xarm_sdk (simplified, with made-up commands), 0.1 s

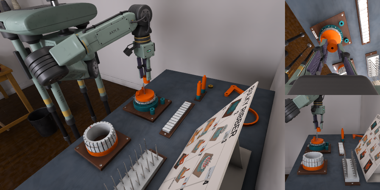R 563 82 176, -1 0 -100, 92 -39 -1, 27. Base. Camera 983 -438 516, -55 62 -55, 79 60 -11
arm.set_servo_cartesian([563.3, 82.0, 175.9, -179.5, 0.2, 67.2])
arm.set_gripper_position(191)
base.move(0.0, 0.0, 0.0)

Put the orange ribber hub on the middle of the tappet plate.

arm.set_servo_cartesian([553.7, 74.8, 175.9, -179.6, 0.2, 67.2])
arm.set_gripper_position(123)
base.move(-0.1, -0.1, 0.0)
